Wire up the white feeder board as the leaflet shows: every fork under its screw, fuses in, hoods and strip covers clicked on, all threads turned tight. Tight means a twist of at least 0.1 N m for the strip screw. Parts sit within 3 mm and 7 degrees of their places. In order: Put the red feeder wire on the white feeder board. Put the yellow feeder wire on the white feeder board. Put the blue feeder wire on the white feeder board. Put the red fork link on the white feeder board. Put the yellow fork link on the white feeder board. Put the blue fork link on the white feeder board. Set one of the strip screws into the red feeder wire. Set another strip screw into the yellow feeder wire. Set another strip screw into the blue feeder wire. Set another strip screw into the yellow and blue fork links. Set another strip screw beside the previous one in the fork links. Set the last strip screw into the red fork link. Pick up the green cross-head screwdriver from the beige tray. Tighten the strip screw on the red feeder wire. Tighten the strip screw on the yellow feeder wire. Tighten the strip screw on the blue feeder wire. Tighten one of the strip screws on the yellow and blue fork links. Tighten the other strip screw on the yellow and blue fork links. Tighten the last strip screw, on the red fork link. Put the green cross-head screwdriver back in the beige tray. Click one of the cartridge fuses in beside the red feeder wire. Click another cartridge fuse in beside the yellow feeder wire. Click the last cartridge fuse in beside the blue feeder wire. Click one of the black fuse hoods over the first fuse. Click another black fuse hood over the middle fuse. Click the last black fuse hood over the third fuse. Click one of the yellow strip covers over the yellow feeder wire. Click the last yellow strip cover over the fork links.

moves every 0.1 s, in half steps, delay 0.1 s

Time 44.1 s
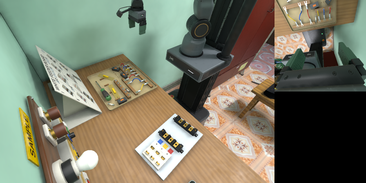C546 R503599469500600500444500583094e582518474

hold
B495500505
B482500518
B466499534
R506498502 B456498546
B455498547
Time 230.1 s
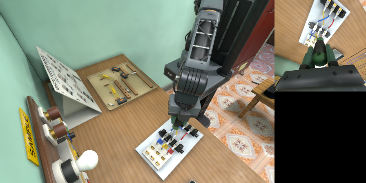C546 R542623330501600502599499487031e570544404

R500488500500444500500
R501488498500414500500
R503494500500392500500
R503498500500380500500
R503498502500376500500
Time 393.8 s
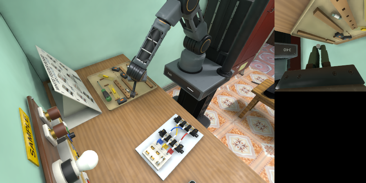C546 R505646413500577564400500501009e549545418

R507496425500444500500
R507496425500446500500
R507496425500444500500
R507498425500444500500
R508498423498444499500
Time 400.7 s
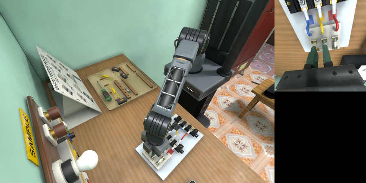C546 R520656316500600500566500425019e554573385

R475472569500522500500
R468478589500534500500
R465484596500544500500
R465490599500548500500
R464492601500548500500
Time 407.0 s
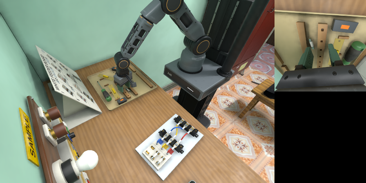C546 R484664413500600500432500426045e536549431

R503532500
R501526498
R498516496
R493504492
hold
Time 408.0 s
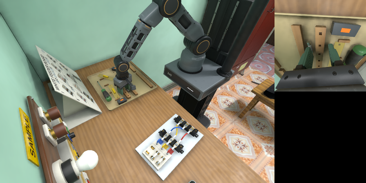C546 R483666412500600500432500427045e534552430

R500482500
hold
hold
hold
R505508494
R508516489
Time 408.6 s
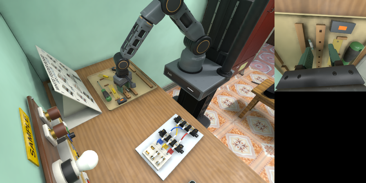C546 R483663412500600500432500427045e536549431

R507520490
R502520497
R500520500
R500520500
R499512502500506500500
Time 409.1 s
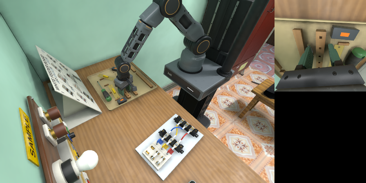C546 R485668410500600500432501427045e534552429

R499504504500512500500
R499504504500516500500
R499504504500516500500
R499504504500518500500
R499504504500518500500
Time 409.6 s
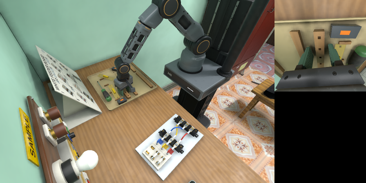C546 R484669411501600501425501434045e533552429

R499504504500518500500
R499504504499516502500
R500504503499510502500
R500502503
R502494501
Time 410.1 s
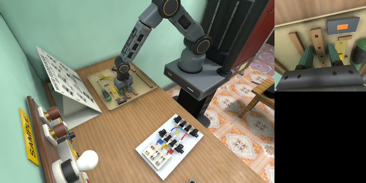C546 R484669412501600500417501445045e533552429

R502482501
R503472502
R506470505
R511472508
R514476508
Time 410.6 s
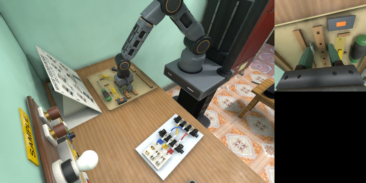C546 R485664412500600500417500445045e536549431

R511486506
hold
hold
R497500500506510502500
R497498500511522506500
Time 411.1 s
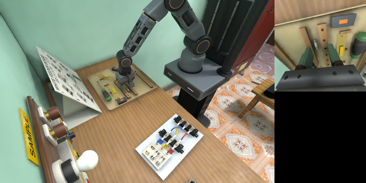C546 R487661414500600500417500445045e539547432

R497498500517534508500
R498498503521544509500
R496500505524550508500
R498500503525554507500
R499500504525554504500
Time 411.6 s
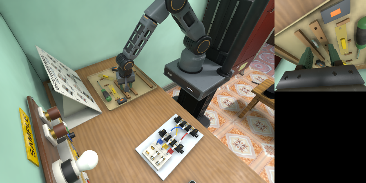C546 R486661414497599516403501475045e539548428

R499498504526552502500
R500498503527552498500
R502498501525552497500
R503500502525552494500
R504500501524552491500
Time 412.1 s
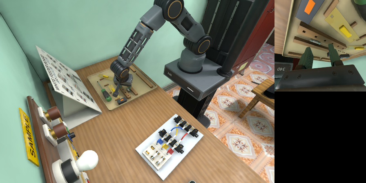C546 R486660415509592538403500523045e535554423

R504500501524552488500
R504498501522554487500
R506498499522552484500
R504500498519552482500
R504500498515546484500
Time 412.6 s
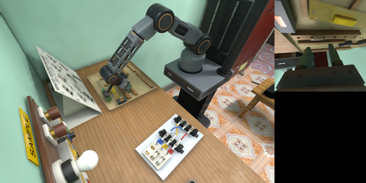C546 R487660415540580546425500566045e526565420

R504500498511536486500
R502510497507522490500
R501520498
R500514500
hold
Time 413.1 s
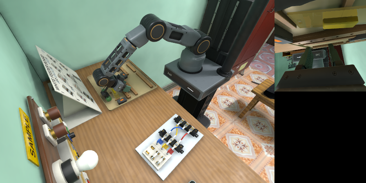C546 R488662414559570539445500584045e520575421

hold
R510512507
R520524513497500500500
R524528515
R520522513
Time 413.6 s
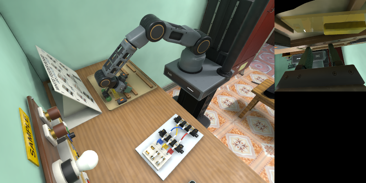C546 R490665416559571539445500584045e520575421

R511512508
R505504504
hold
R500500500500500500494
hold
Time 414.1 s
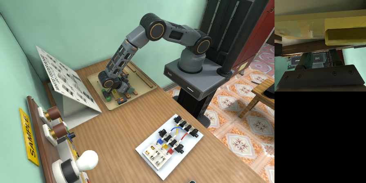C546 R493668418559571538445501584045e520574422

hold
hold
hold
R500500500500500500494
hold
hold
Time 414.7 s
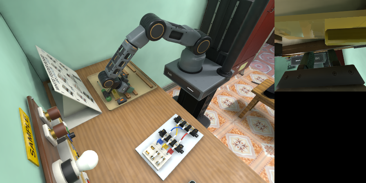C546 R493668418559571538445501584037e520574422

hold
R500500500500500500494
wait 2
R500474497
R502450494500498500500
R505444476499494502500
R511454456498490503500
R514466432493474510500
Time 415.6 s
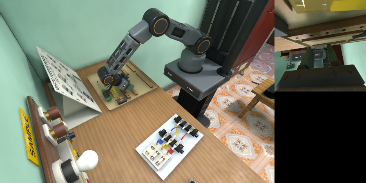C546 R494659414557572539443501582037e523569422

R516474419488456516500
R517482412485448516500
R516486409482448514500
R515490411479448511500
R516492409476446512500
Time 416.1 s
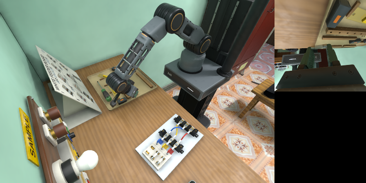C546 R498653392530583547415501553037e535561411

R516496409477448510500
R519496406477448507500
R517496405475448506500
R519498406475446503500
R519500406474448501500
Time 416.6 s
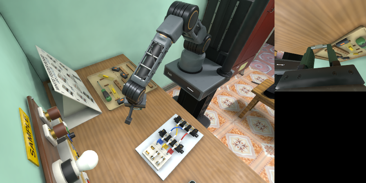C546 R503652368502593536400500506037e546557403

R520500405474448498500
R521500406476448495500
R523502404476448492500
R523502404477448490500
R524502405477448490500
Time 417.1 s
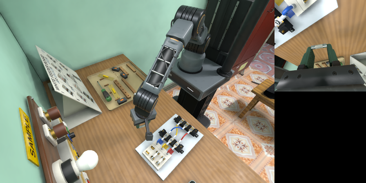C546 R509652343495599513409501459037e551558397

R525502408480456490500
R521504416487468490500
R515512441492482494500
R508518466
R501514488
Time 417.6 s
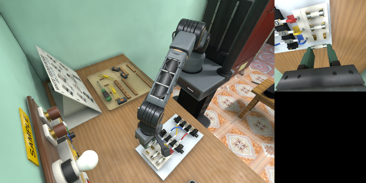C546 R515654323500600500425500433037e553567390

hold
hold
hold
R502516501
R502530501501500498500
R500536503
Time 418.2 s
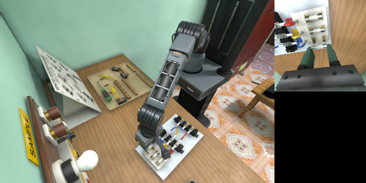C546 R515656322500600500425500434037e552569388

R499528502
R500516500
hold
R500500500
hold
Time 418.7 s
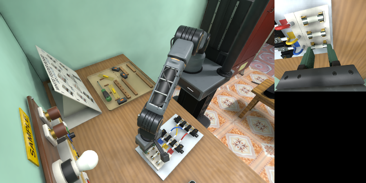C546 R515662322501600500425501434037e551572387

R500500500500500500510
R500500500500500500508
hold
hold
hold
hold
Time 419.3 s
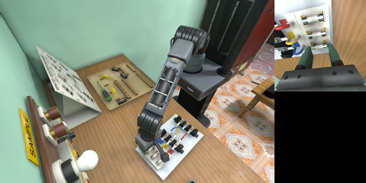C546 R515662322501600500425501434045e551572387

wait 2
R501490498
R505482494
R512486487
R516496482
R512500487
R504500495
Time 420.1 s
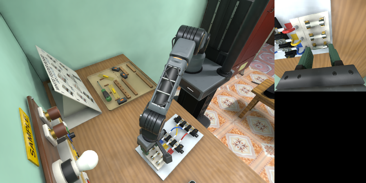C546 R517660319501600500425500434045e553572386

hold
R499500502500500500494
R500500500
hold
hold
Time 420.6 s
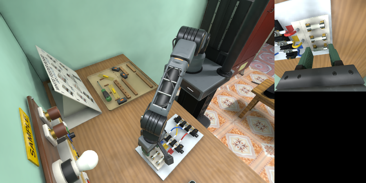C546 R517660319501600500425501434045e553572386

R500500500500500500494
R500500500500500500494
R500500500500500500494
R500500500500500500494
R500500500500500500494
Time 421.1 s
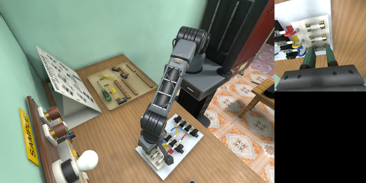C546 R517660319501600500425501434027e553572386

R500500500500500500494
R500498500500500500494
R499498502500500500494
R499500502500500500494
R500500500500500500495
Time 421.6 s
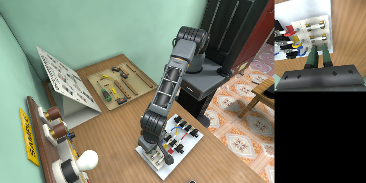C546 R517660319501600500425501434012e553572386

R500500500500500500496
hold
R500500500500500500497
hold
hold
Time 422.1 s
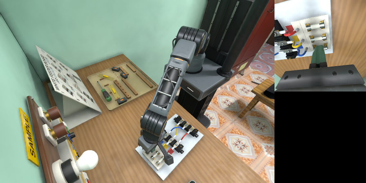C546 R517660319501600500425501434000e553572386

R500506500
R500514500
R500516500
R499518502
R499524502
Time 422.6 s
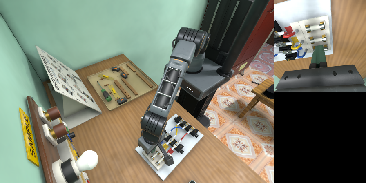C546 R518661319500600500425500434000e553573386

R499526502
hold
hold
R499498502
R500474503501500498536
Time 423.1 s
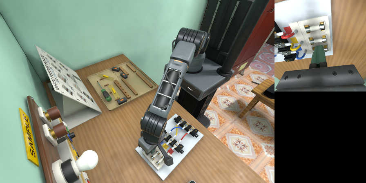C546 R517662319500600500425500434000e553574385

R497454508500500500500
R493448520499502502500
R481460538500516500500
R472472559500530500500
R466480572500544500500
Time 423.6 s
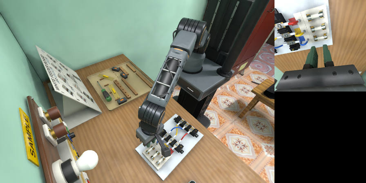C546 R515652324500600500420500440023e553566390

R465486576500554500500
R465490576501556498500
R465492576503556500500
R465494576502556501500
R465496576500556500500
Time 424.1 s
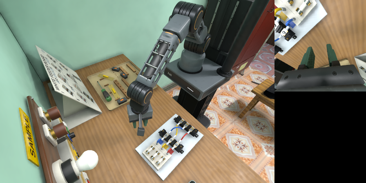C546 R505649344500600500401500484036e550556401

R465498576500556500500
R465502576500556500500
R466504575500556500500
R466504575501556498500
R463508575503558500500
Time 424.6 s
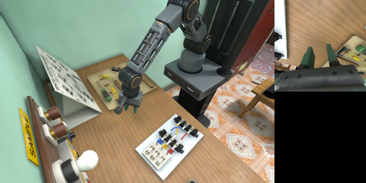C546 R496649364500600499406501535036e547550411

R465510576502556501500
R466514575500556500500
R466518575500556500500
R467528570500550500500
R469534564502542501500
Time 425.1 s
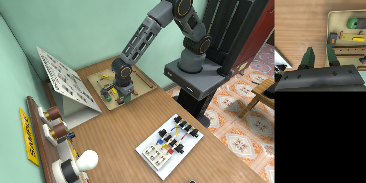C546 R486653384501600500436501577036e542549419

R478538549502526501500
R487538528
R496526512
hold
hold
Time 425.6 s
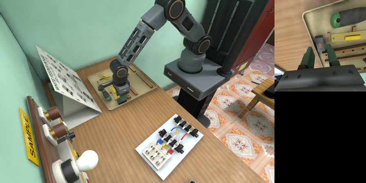C546 R482661393500600500449500586036e536553422

hold
R498516499
R497530498
R498536499500500497500
R500530500
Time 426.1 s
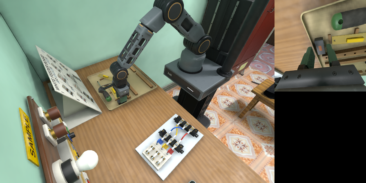C546 R481665393500600500449500586036e535554421

R500518500
hold
hold
R500500500500500500464
hold
hold
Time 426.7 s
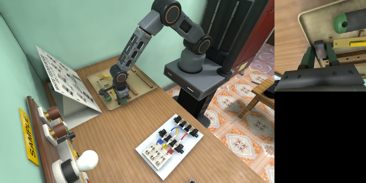C546 R481668393501600500449501586036e533557420

hold
hold
hold
hold
hold
R500474500
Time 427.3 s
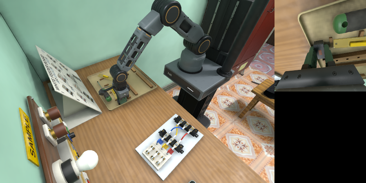C546 R481668393501600500449501586023e533557420

R501450498
R507440488
R513448472
R528456443500498500500
R542466419500496500500
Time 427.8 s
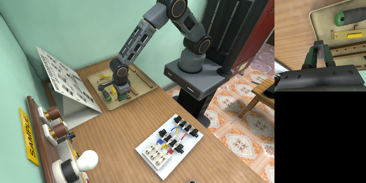C546 R483656389501600500449501586023e538551421

R550476405500494500500
R551484403500492500500
R552488402500492500500
R552492399500492500500
R552494399498492499500
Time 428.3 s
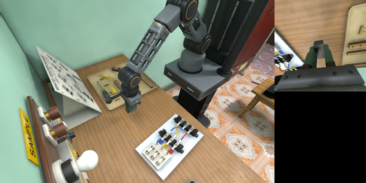C546 R497651364500600501444500583023e546550412

R552496402498494499500
R552498402497494500500
R551500400499492502500
R552500399500492500500
R552502399500492500500
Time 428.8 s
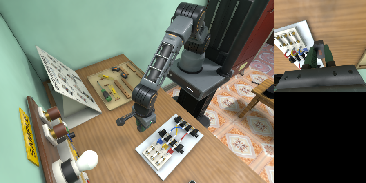C546 R511650337500600500438500579023e552556399

R552502399498492499500
R551502400498492499500
R547502412
R540506425499498502500
R526516449499498502500
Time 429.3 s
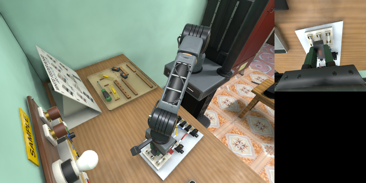C546 R525651312501600501434500575023e557570386

R511524476
R502518494498500499500
hold
hold
hold
